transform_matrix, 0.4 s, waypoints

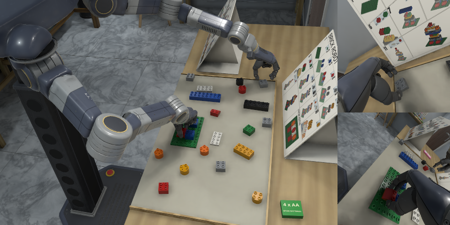R 403 6 42, 0 0 -100, 1 100 0, 25, tips 15 26 124, 24 66 125, 6 66 125, -10 43 56, -22 42 51. L 676 355 56, 0 0 -100, -96 -29 0, 43, tips 15 -18 124, 24 -76 126, 6 -76 125, -10 -41 66, -21 -39 60. Base. Camera 667 -897 976, -24 71 -67, 97 24 -9
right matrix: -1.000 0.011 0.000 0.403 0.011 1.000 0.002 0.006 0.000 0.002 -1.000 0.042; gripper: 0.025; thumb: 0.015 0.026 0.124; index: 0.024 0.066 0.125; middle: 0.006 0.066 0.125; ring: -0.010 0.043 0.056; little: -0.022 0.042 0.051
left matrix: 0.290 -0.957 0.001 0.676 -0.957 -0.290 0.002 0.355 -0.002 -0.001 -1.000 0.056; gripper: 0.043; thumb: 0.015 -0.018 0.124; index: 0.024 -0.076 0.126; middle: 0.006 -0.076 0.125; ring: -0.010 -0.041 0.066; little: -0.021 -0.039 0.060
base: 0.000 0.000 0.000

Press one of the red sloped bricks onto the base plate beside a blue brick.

right matrix: -1.000 0.011 0.001 0.403 0.011 1.000 0.002 0.006 0.000 0.002 -1.000 0.036; gripper: 0.011; thumb: 0.018 0.058 0.111; index: 0.022 0.050 0.120; middle: 0.005 0.049 0.118; ring: -0.010 0.042 0.056
left matrix: 0.292 -0.956 -0.001 0.676 -0.956 -0.292 0.002 0.355 -0.002 0.000 -1.000 0.056
